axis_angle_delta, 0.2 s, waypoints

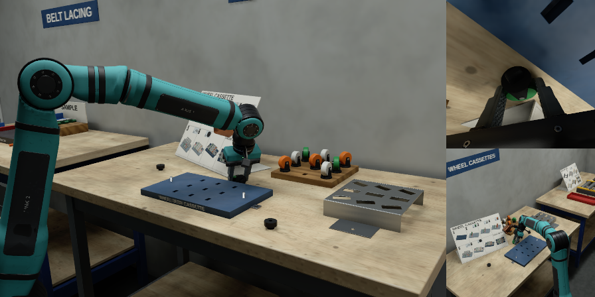R 750 10 19, 9 43 -90, -98 21 1, 44. Camera 89 -1094 420, 47 85 -23, 87 -49 -4

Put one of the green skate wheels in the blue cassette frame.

position: 0.0 -0.1 2.8; rotation: -0.05 -0.75 -0.66 0.8; gripper: 3.4
